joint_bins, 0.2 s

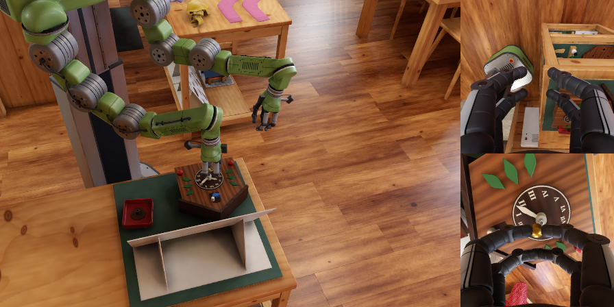R joints -24 31 18 68 117 153 13, 575 21 121, 4 3 -100, -60 80 0, 9, tips 19 -12 130, 18 12 131, -18 5 130, -18 -5 130. L joints 18 18 69 15 129 149 -108, 550 311 143, -14 -21 -97, 85 -52 -1, 27, tips 18 21 146, 18 -22 146, -18 -22 146, -18 22 146. Torso joints 685. Base. Camera 1287 -717 1277, -45 53 -72, 74 68 3

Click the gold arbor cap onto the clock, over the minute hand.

126 130 123 130 132 124 141 0 128 128 128 128 128 128 128 128 128 128 128 128 128 128 128 128 128 128 128 55 128 128 128 128 128 128 128 128 128 128 128 128 128 128 128 128
